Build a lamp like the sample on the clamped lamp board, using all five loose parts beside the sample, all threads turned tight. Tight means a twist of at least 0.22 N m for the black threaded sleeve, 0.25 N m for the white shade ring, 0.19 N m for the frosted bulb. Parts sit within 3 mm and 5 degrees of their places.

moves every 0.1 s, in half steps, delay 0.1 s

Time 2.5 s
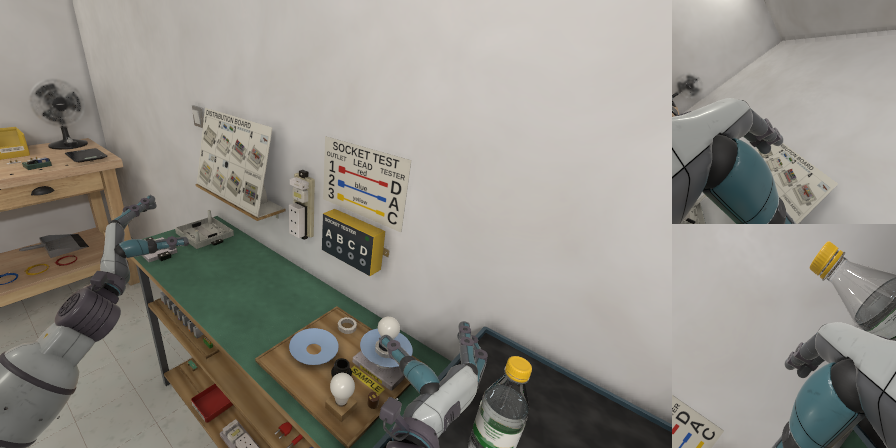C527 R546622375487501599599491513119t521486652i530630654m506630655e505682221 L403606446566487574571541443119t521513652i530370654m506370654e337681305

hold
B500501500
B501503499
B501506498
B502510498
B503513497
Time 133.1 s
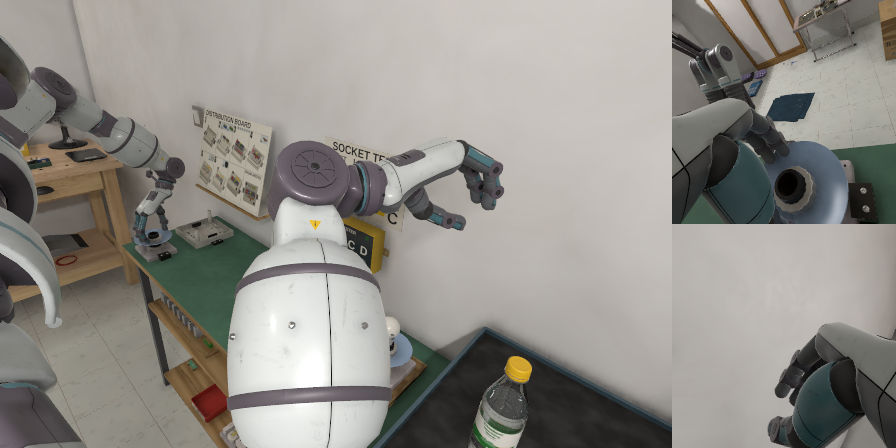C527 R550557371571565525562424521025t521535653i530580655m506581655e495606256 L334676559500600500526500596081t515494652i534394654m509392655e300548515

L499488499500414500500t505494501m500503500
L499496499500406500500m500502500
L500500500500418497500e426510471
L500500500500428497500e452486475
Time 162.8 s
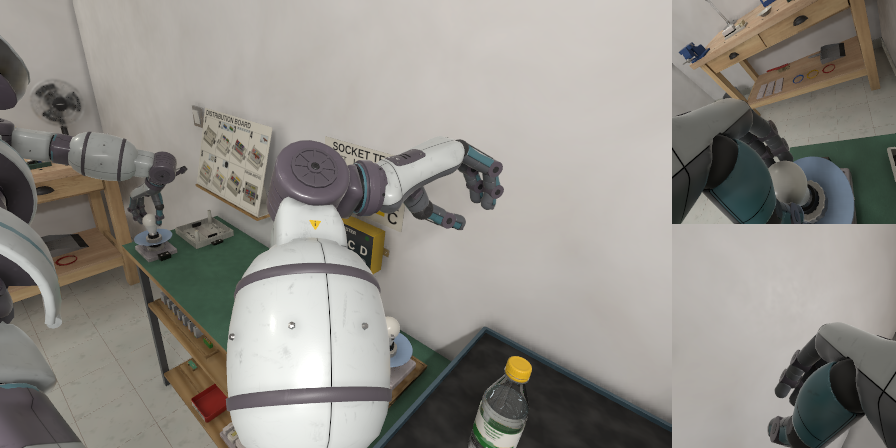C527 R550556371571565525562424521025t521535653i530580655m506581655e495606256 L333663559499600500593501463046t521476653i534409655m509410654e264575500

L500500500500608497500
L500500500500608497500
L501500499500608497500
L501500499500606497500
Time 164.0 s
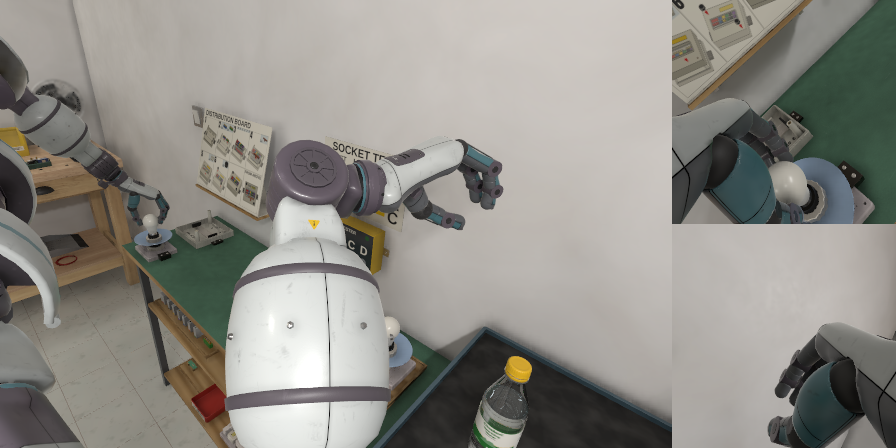C527 R550556371571565525562424521025t521535653i530580655m506581655e495606256 L333663560499600501408500460046t521476653i533410655m509410654e270520491

L503500497496604499500
L503500497497604500500
L503500497497602500500
L503500497497598500500
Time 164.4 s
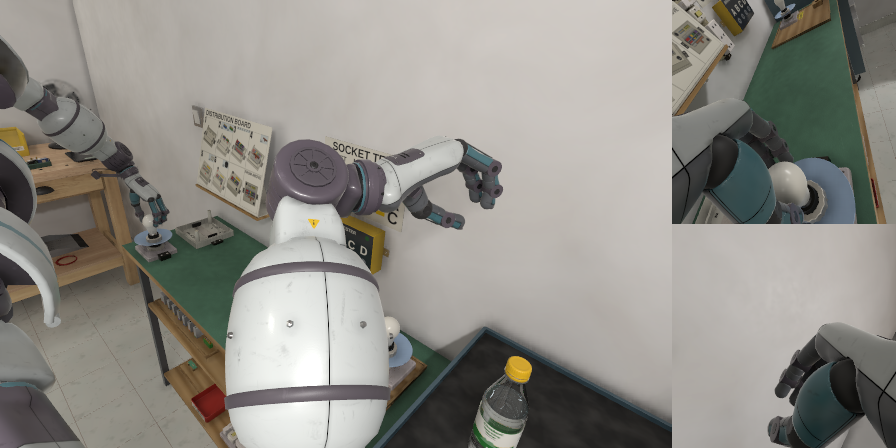C527 R550556372571565525562424521025t521535653i530580655m506581655e495606256 L333663560500600501407500537046t521477653i533410655m509411654e276529499

L503500497497594500500t503485498e527564536
L501500499499588501500
L501500499499586501500e544532529
L503500497499592501500
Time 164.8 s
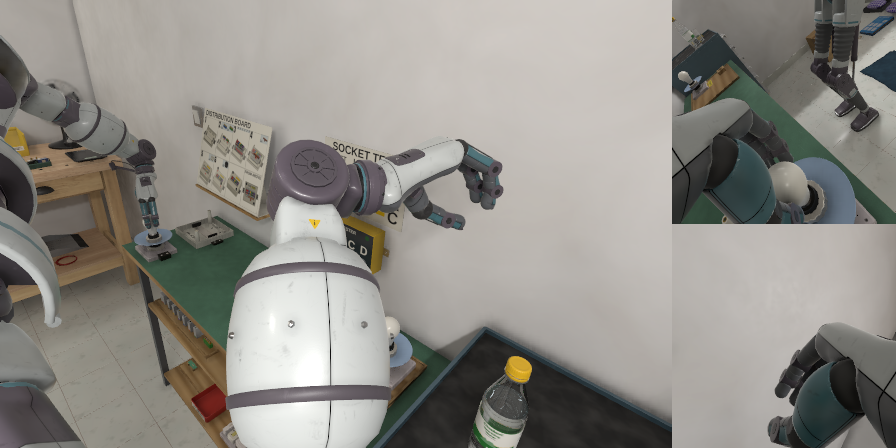C527 R550556371571565525562424521025t521535653i530580655m506581655e495606256 L333663560500600501452500588046t521477653i533410655m509411654e282541506

L501500499499598501500t502488498i500505499m500504499
L503500497499602501500t501496500i500502500m500501500
L503500497499598501500t500501500i500499500m500499500
L500500497500570503500
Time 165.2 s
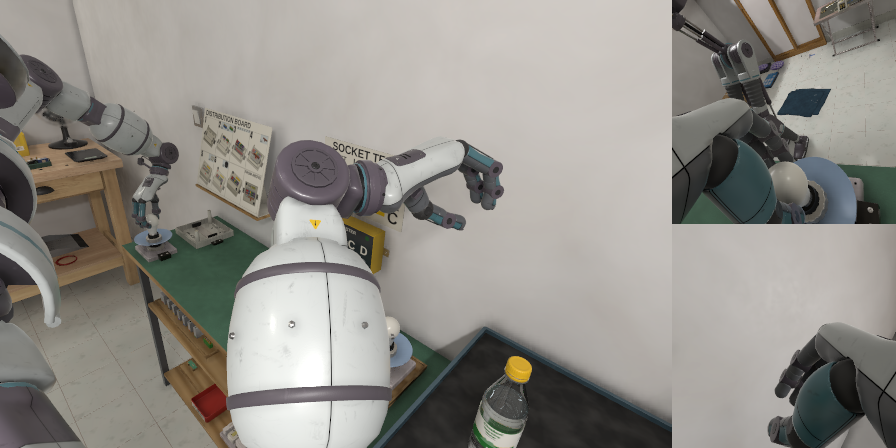C527 R550557371571566525562424521025t521535653i530580655m506581655e495606256 L333663560501600500524500597047t522478654i534410655m508411654e296541512

L500500497501536501500t499500500i500499500m500499500
L500500500500512500500t499500500i500499500m500498500
Lt499502500i500497500m500497500
Lt499505500i500493500m500493500
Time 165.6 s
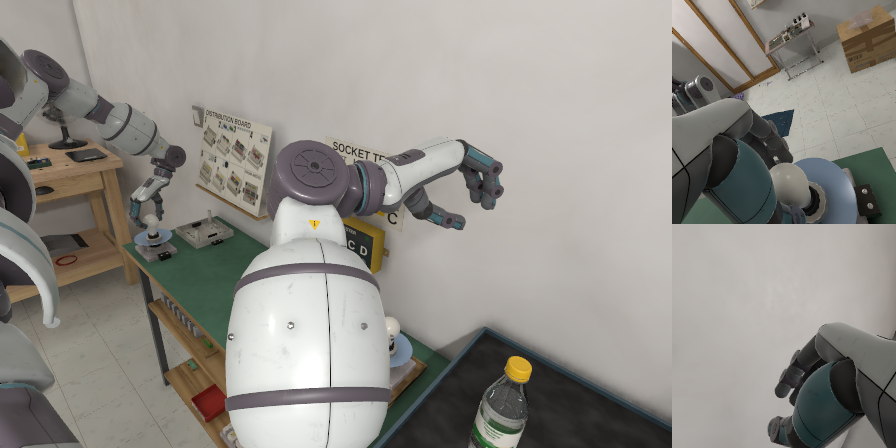C527 R550556371571565525562424521025t521535653i530580655m506581655e495606256 L333663559500600500547500588051t522480654i533409655m509409654e301538513

Lt500507499i500492500m500492500
Lt500504500
Lt500501500
L500500500500478500500t500499500
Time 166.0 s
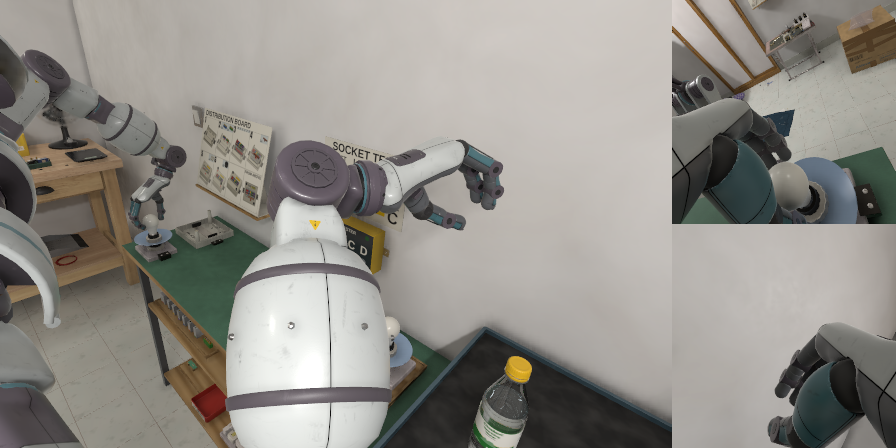C527 R550557371571565525562424521025t521535653i530580655m506581655e495606256 L333663559500600500547500588065t521486653i533401655m509401654e302538513

L500500500500436500500
L500502500500404500500t500499500
L497500500501394499500
L497500500501394499500e421514474
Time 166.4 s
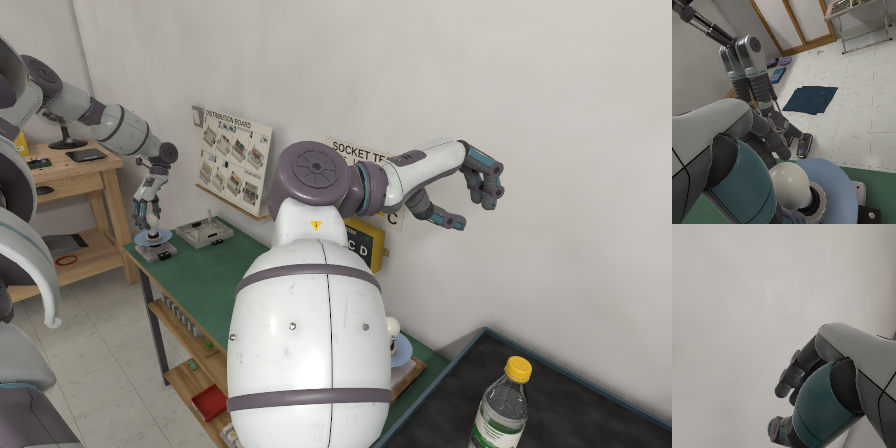C527 R550557371571565525562424521025t521535653i530580655m506581655e495606256 L333663559499600500498500600064t521484653i533400655m509400654e296541512

L501500499500396497500e456472474
L503500497500396497500e483444477
L501496501501396499500
L500498500501396499500
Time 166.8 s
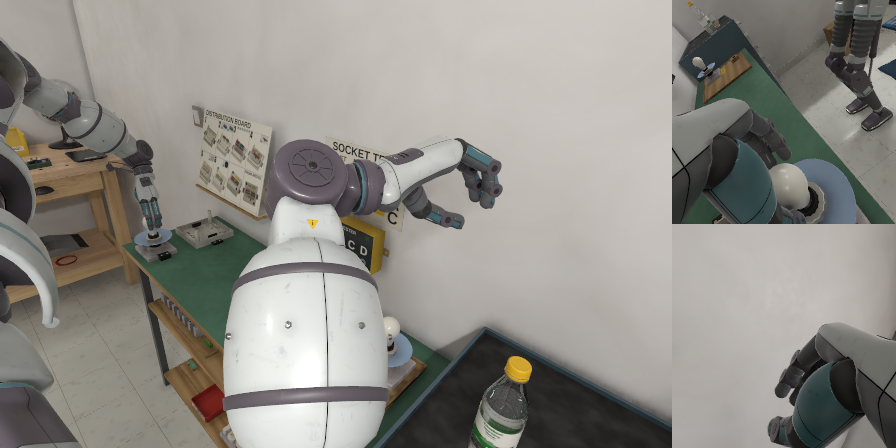C527 R550556371571565525562424521025t521535653i530580655m506581655e495606256 L333663559499600500436499577064t521484653i533400655m509400654e286536507

L497500500500396497500
L497500500500394497500
L497500500501392499500
L500498500503392500500
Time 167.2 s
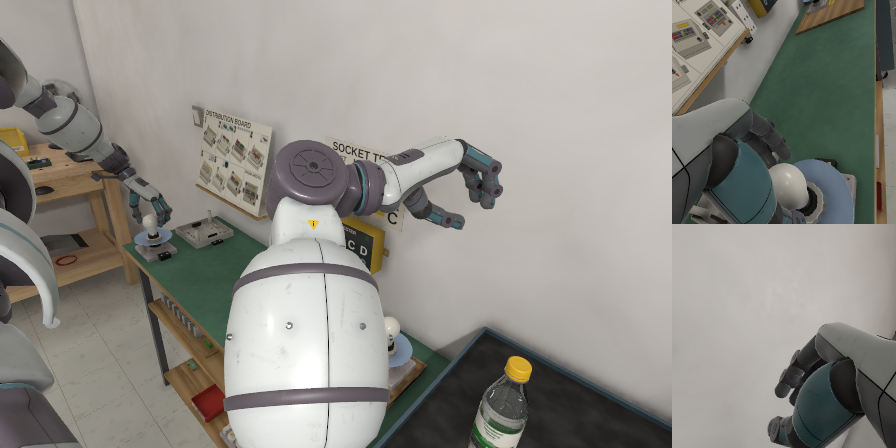C527 R550556371571565525562424521025t521535653i530580655m506581655e495606256 L333663559499600499400499500064t521484653i533400655m509400654e278526498

L500498500503392500500
L499500499503394500500
L497500497503398500500
L497500497501402501500e438538473
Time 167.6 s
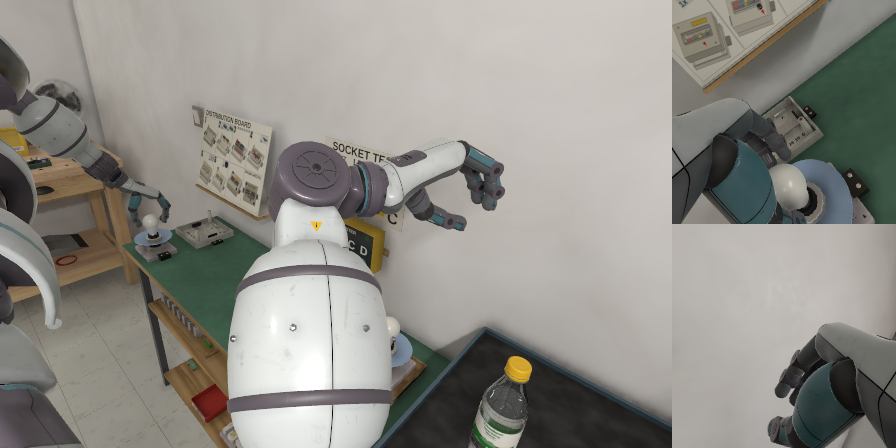C527 R551557371571565525562424521025t521535653i530580655m506581655e495606256 L333663560500600499430499429064t521484653i533400655m509400654e269520490

L500500500501402501500e461544492
L501500501501398501500
L504502501501396501500
L503500500503394503500
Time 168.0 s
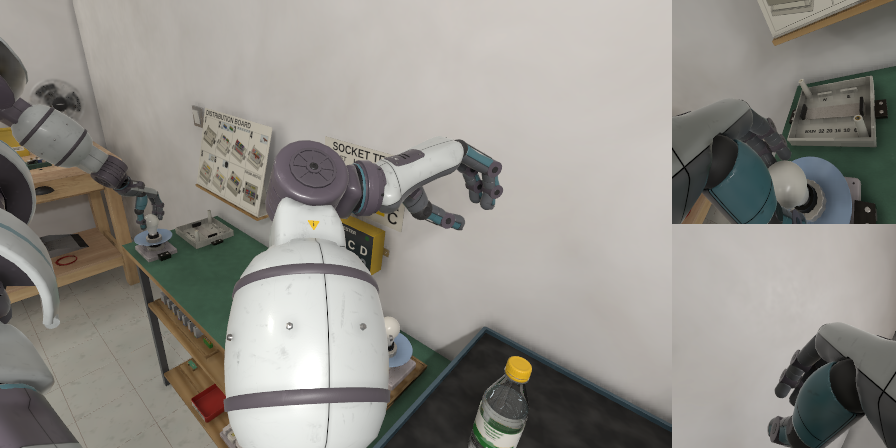C527 R550557371571565525562424521025t521535653i530580655m506581655e495606256 L333663560501600499497499400064t521484653i533400655m509400654e260529487

L501500499502394504500
L500500500500394503500
L500502500499392504500
L500502500499392504500t500498500i500502500m501502500
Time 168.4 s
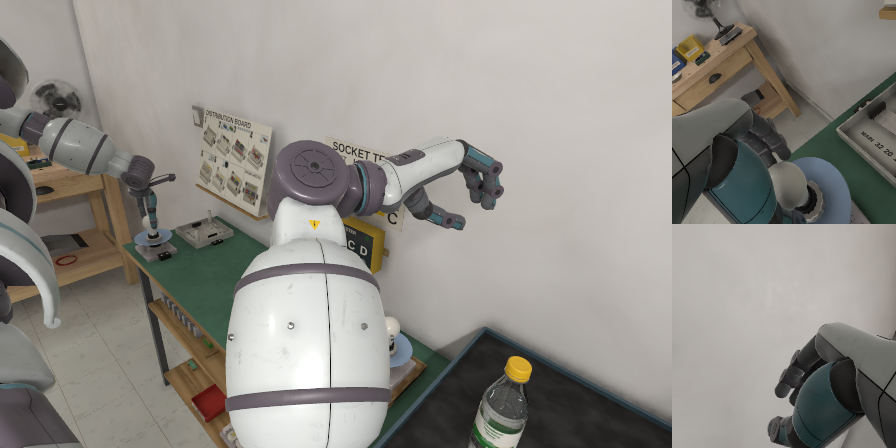C527 R550556371571565525562424521025t521535653i530580655m506581655e495606256 L333663560502600501569499427064t521484653i533400655m509400654e260549494

L500502500497394503500t500495500i500505500m501505500
L500500500497400503500m500505500
L500502497496430504500t500496500i500505500m500505500
L501502499499462504500t500496500i500506500m500505500
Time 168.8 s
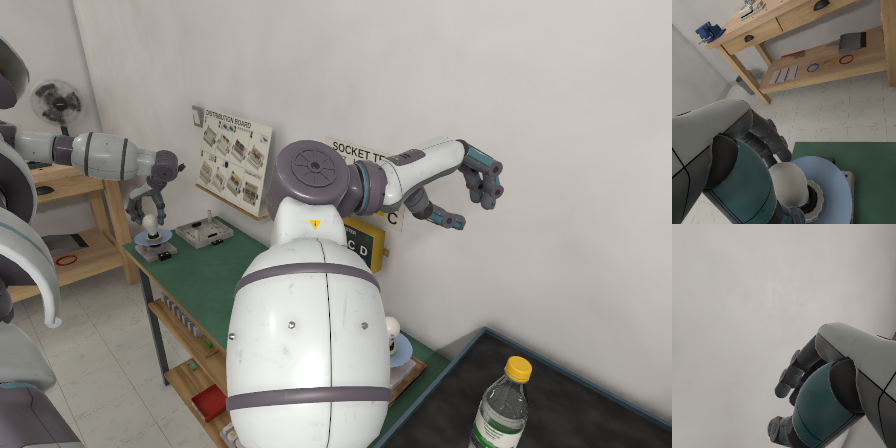C527 R550557371571565525562424521025t521535653i530580655m506581655e495606256 L333663560502600500600498493055t521480653i533405655m509405654e265577500

Lt500496500m500505500
Lt500496500i500506500m500505500
L501500499499500501500t500498500i500502500m500501500
Lt500493499i500504499m500503499
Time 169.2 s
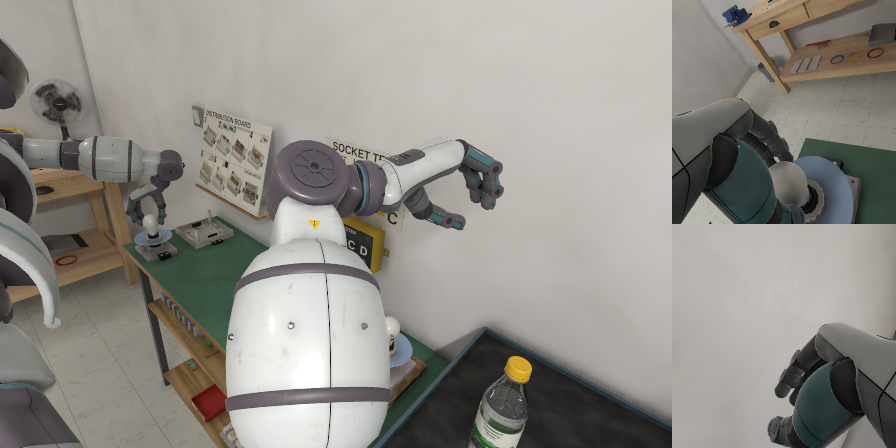C527 R550556371571565525562424521025t521535653i530580655m506581655e495606256 L333663559500600500600500503049t521478654i534409655m509409655e268584501

L500500500t501487497i499506498m500505498
L500500500500508500500t501486497i499507498m499506498
L500498500500544500500t501485497i499509498m499508498
L500498500500586500500t501486498i499509499
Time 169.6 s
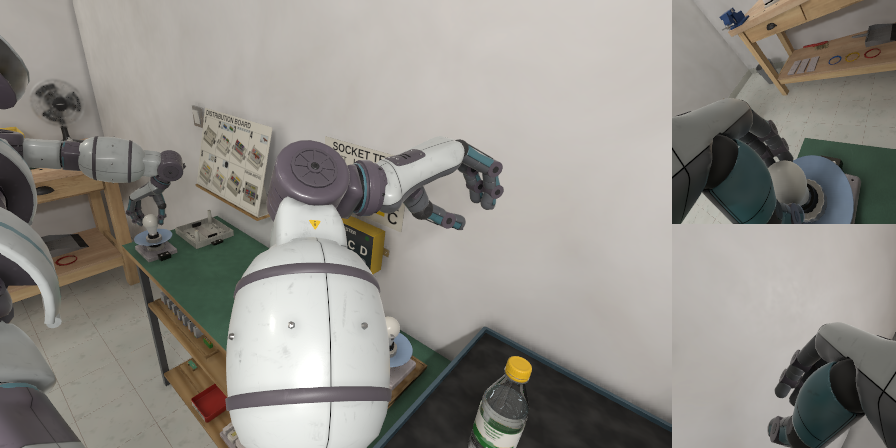C527 R550557371571565525562424521025t521535653i530580655m506581655e495606256 L333664559500600500600500497046t522476653i534409654m509409654e268584501

L499498499501606499500
L500498497501610499500
L501498499501610499500
L501498499500610497500
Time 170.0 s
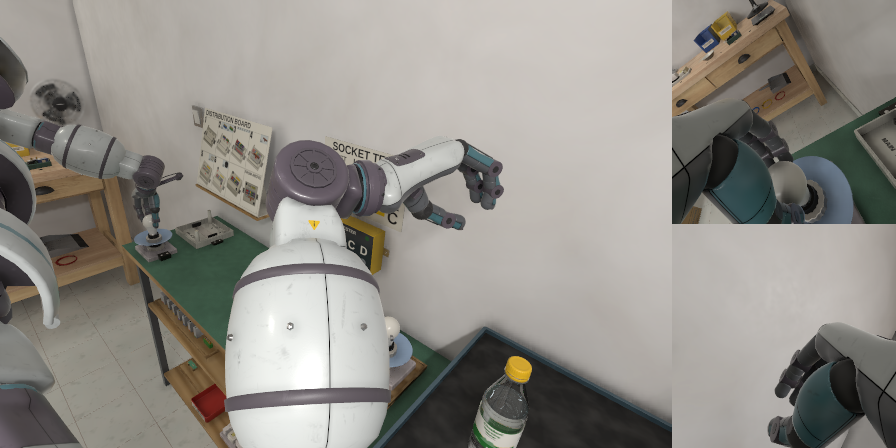C527 R550556371571565525562424521025t521535653i530580655m506581655e495606256 L333664560499600500570501428046t522477653i533410655m508410654e261560497

L501498499500608497500
L501498499500606497500
L500498497500606497500
L499498499498604496500
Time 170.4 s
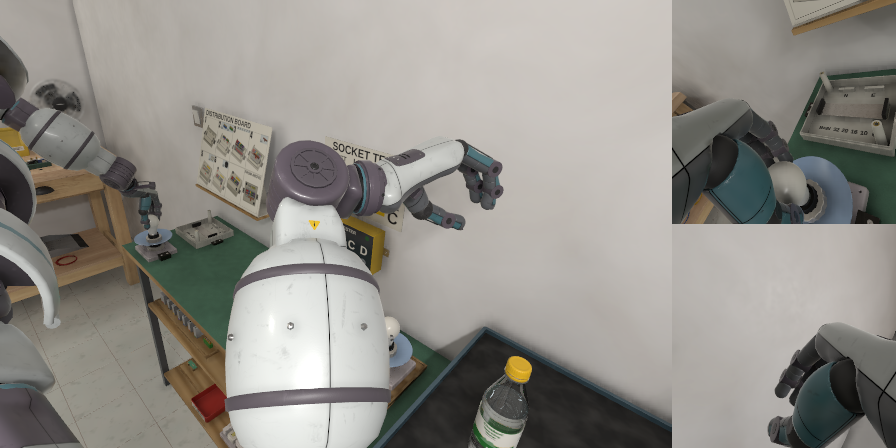C527 R550556371571565525562424521025t521535653i530580655m506581655e495606256 L333664560498600500497500400046t521477653i533410655m508410654e260533490

L501498499498602496500
L501498499498602496500
L501498499498604496500
L501498499499606499500e548496533
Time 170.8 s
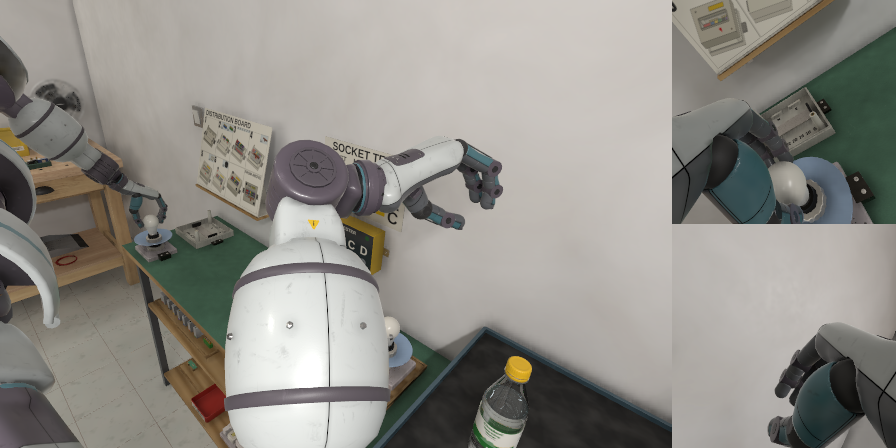C527 R550556371571565525562424521025t521535653i530580655m506581655e495606256 L333664560499600501428500430046t521477653i533410655m508410654e265522488

L501498499499608499500
L501498499496608499500
L501498499496608499500
L501500499497608500500
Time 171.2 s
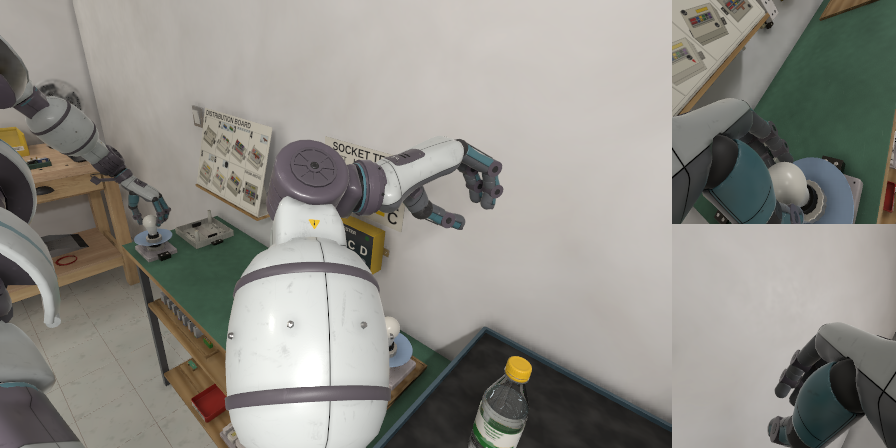C527 R550556371571565525562424521025t521535653i530580655m506581655e495606256 L333664560500600501400500504046t521477653i533411655m508411654e274525495

L501498499497602500500e536560544
L501498499497594500500
L504498498499588501500e533550532
L503498497499586501500t499484498m501505499
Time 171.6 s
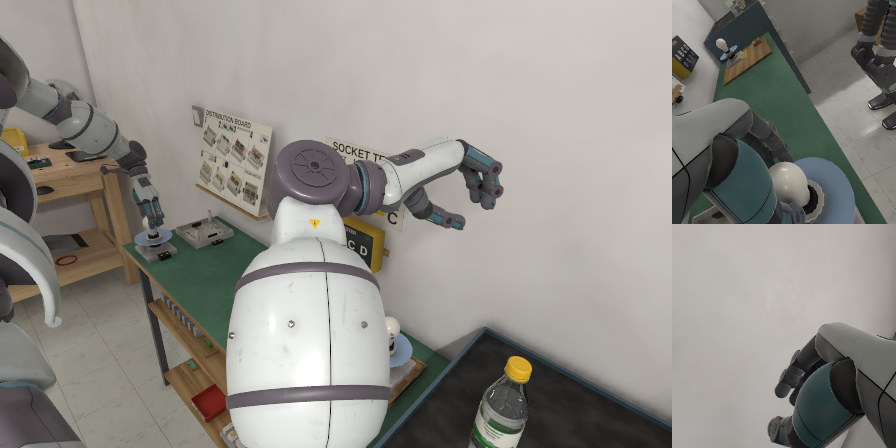C527 R550557372571566525562424521025t521535653i530580655m506581655e495606256 L333664560500600501429500571046t523477653i533411655m508411654e280537504

L500498497499588501500e547528529
L501498499499594501500t495484497
L500500500499602501500
L506500500499584501500t492486497i500505499m501506498
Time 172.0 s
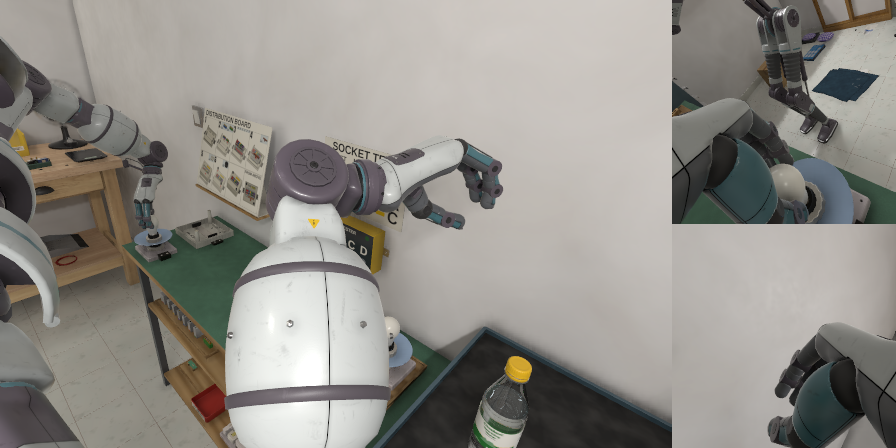C527 R550556371571565525562424521025t521535653i530580655m506581655e495606256 L332664559500600500489500599044t527476653i533413654m509410655e289543510

L511498499500552500500
L511498499500524500500t486488497i500503499m500508497
hold
hold
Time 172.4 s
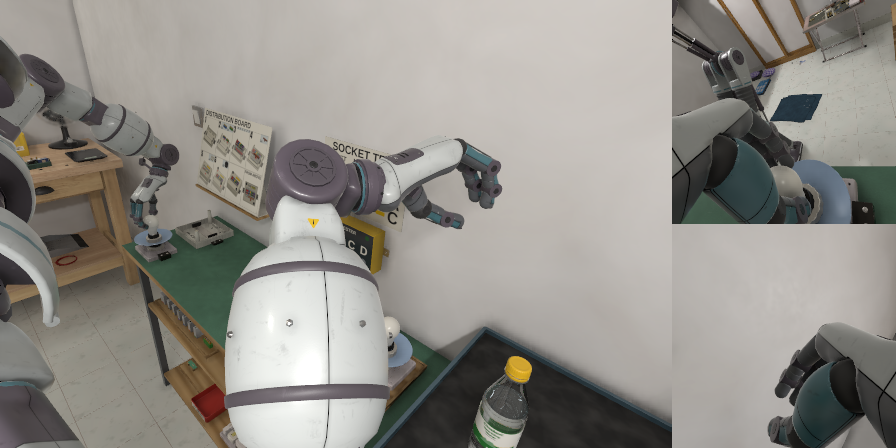C527 R550556372571565525562424522025t521535653i530580655m506581655e495606256 L331664560500600500521501598040t531473653i533416654m509410654e298540512

hold
L514498497501504499500
L514498497501514499500
L515496498500524497500i500501500m501507498
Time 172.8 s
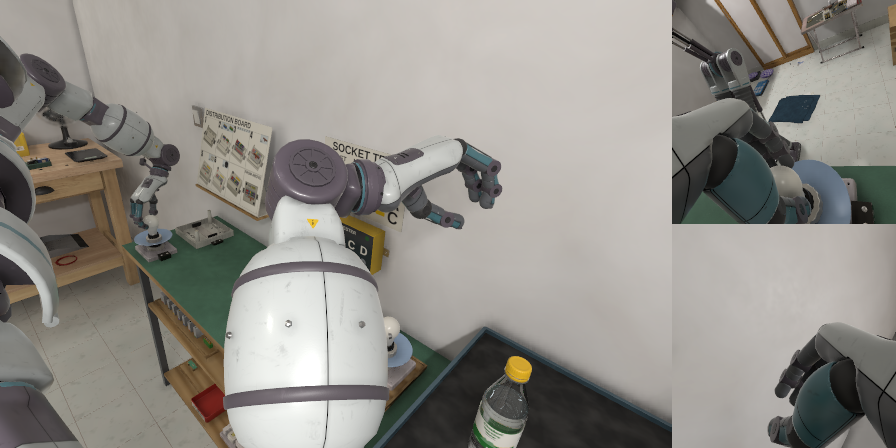C527 R550556372571565525562424521025t521535653i530580655m506581655e495606256 L331664560499600500523500597040t531473653i533416654m509411654e298540512

L515496498499524499500t492489498i500502500m500506499
L517496496500522500500
L518498495501514499500
L515498495
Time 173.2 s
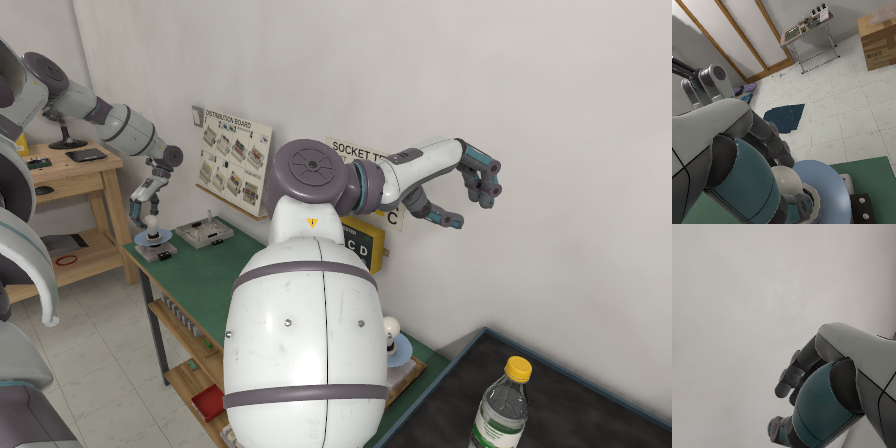C527 R550556372571565525562424521025t521535653i530580655m506581655e495606256 L331664560499600500538501593038t535471652i534415654m509411654e301539513

hold
hold
Lt492494499m500504499
Lt497498500i500501500m500501500
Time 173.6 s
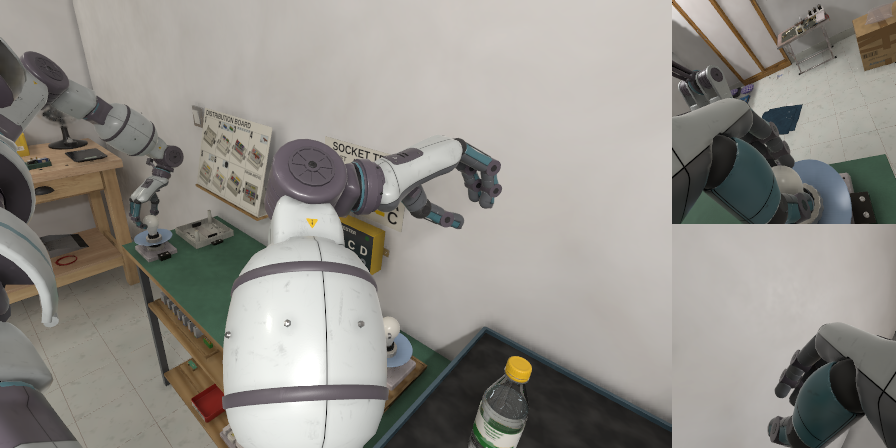C527 R550556372571565525562424521025t521535653i530580655m506581655e495606256 L331664560499600500538500592038t536471653i534415654m509411654e301539513

Lt500501500i500499500m500499500
hold
Lt497501500i500499500m500499500
Lt496501500m500499500
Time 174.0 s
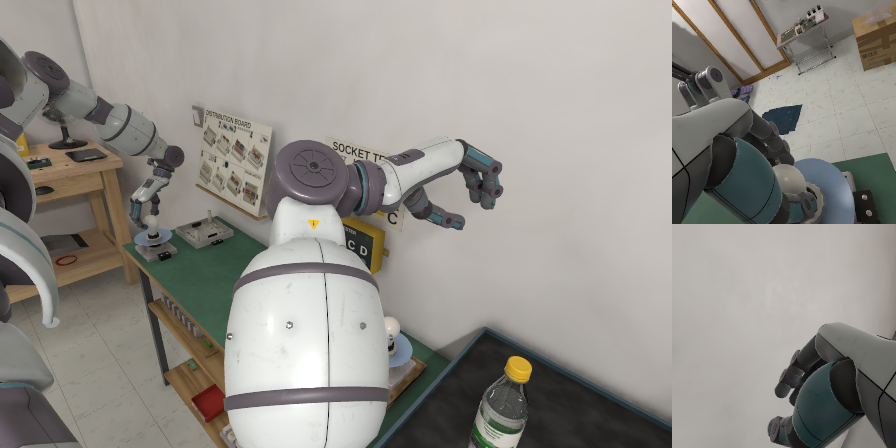C527 R550556371571565525562424521025t521535653i530580655m506581655e495606256 L332664559499600500539500592041t540473652i534413654m509410655e301539513

Lt496503500i500498500m500497500
Lt491507501i499491500m500494500
Lt487512501i499486500m500491500
Lt485512500
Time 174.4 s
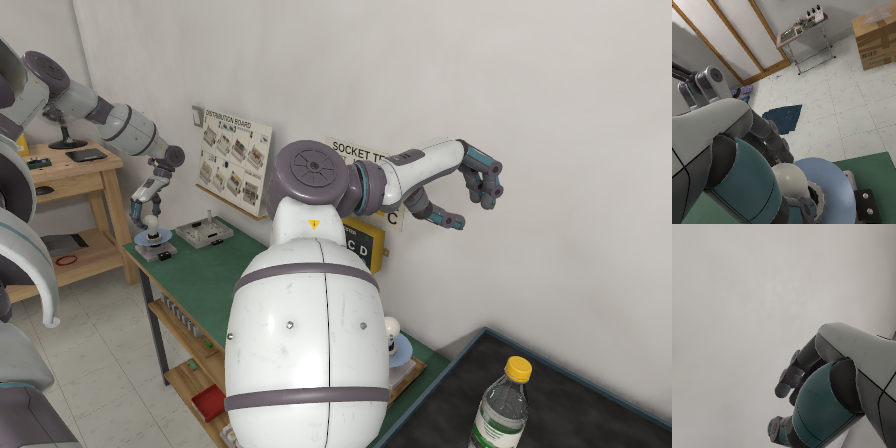C527 R550556371571565525562424521025t521535653i530580655m506581655e495606256 L333664559500600500539500592052t534478653i534408654m509406655e301538513

Lt489506500i500495500
Lt494500500
L500500500500498500500t498497500
L500500503500484500500
